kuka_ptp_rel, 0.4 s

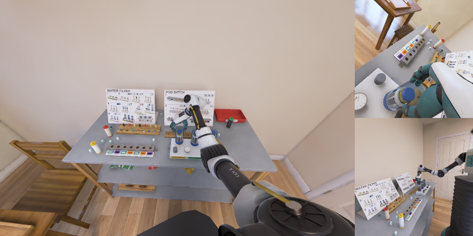R joints 44 15 69 49 -103 -67, 570 -252 162, 0 0 -100, 29 96 0, 49, tips 15 15 125, 23 78 125, 6 79 125, -10 42 56, -22 41 51. Torso joints 461. Base. Head -22 40. Camera 73 -36 723, 71 -29 -65, -38 -93 0

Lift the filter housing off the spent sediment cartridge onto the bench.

PTP_REL {A1 -1.41, A2 0.66, A3 7.08, A4 -0.33, A5 0.04, A6 9.52}
GRIP(33.8)
